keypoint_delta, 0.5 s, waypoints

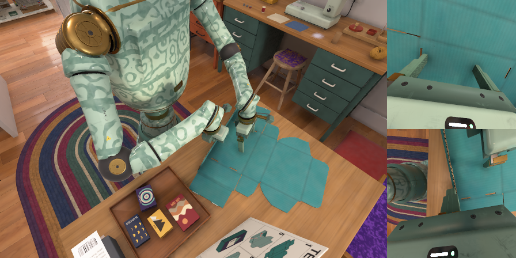R 75 664 467, 14 95 27, 86 2 -51, 0. L 227 730 507, 18 98 -10, -51 0 -86, 110. Base. Camera 746, 0 79 61, 100 0 0

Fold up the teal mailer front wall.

R520516470511490522519490517 L501508500495501498500501505
